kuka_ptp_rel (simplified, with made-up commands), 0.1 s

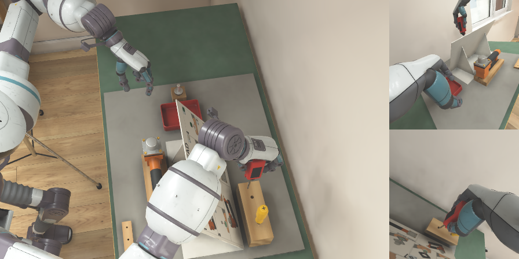R joints 142 26 -80 83 76 -82 45, 876 0 297, 0 0 -100, 97 23 0, 35, tips 22 29 153, 29 85 155, 5 85 154. L joints -8 78 69 140 96 -63 32, 507 312 190, 7 -33 -94, -95 27 -16, 37, tips 22 -19 153, 22 -97 154, 8 -54 93. Torso joints 271. Base. Camera 713 -569 1465, -1 50 -87, 100 4 2

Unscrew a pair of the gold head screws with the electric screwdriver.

R: PTP_REL {A1 0.90, A2 0.08, A3 0.94, A4 1.21, A5 0.94, A6 -1.54, A7 0.34}
R: GRIP(20.9)
L: PTP_REL {A1 -0.06, A2 0.08, A3 -0.10, A4 -0.14, A5 -0.01, A6 0.10, A7 -0.07}
L: GRIP(37.1)
